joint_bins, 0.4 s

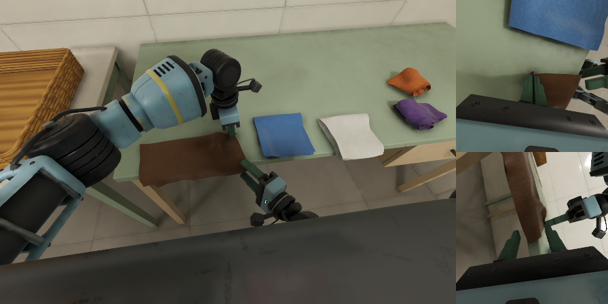R joints 0 0 -11 126 -135 27 46, 419 -93 795, 86 49 -16, 19 -1 98, 50. L joints 99 -2 -76 62 73 -88 -29, 544 -71 821, -6 -13 -99, -100 -1 6, 2. Torso joints 392. Base. Head -8 58. Camera 188 -10 1280, 52 -7 -85, -14 -99 0

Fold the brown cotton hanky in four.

128 121 129 127 122 128 128 126 128 128 128 128 128 128 128 0 128 128 128 128 128 128
